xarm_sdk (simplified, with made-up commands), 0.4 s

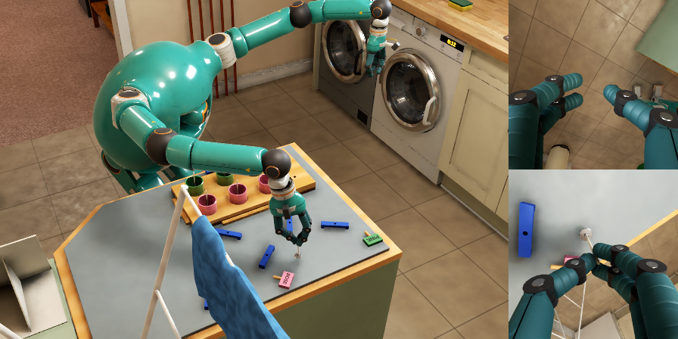R 721 -316 107, 24 5 -97, 84 49 23, 0, tips 0 -5 146, 12 8 147, -12 5 147. L 566 527 154, 1 -1 -100, -8 -100 1, 21, tips 0 19 145, 12 -19 147, -12 -18 146. Base. Camera 1183 -1200 1120, -43 65 -62, 84 54 -2
right.set_servo_cartesian([720.7, -316.1, 106.7, 166.5, 4.3, 119.3])
right.set_gripper_position(0)
right.move_thumb(0.0, -5.3, 146.1)
right.move_index(11.5, 7.7, 147.1)
right.move_middle(-11.5, 4.8, 146.8)
left.set_servo_cartesian([566.1, 526.7, 154.4, 179.7, -0.4, -4.3])
left.set_gripper_position(140)
left.move_thumb(0.0, 19.4, 145.4)
left.move_index(11.5, -18.9, 147.0)
left.move_middle(-11.5, -18.2, 146.1)
base.move(0.0, 0.0, 0.0)

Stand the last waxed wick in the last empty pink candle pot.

right.set_servo_cartesian([667.9, -266.9, 159.5, 166.5, 4.2, 119.3])
right.move_thumb(0.0, -2.5, 145.2)
right.move_index(11.5, 5.1, 146.2)
right.move_middle(-11.5, 2.9, 146.1)
left.set_servo_cartesian([565.6, 526.8, 154.8, 179.7, -0.4, -4.3])
left.move_thumb(0.0, 19.5, 145.3)
left.move_index(11.5, -19.0, 146.9)
left.move_middle(-11.5, -18.3, 146.1)
base.move(0.0, -0.2, 0.0)
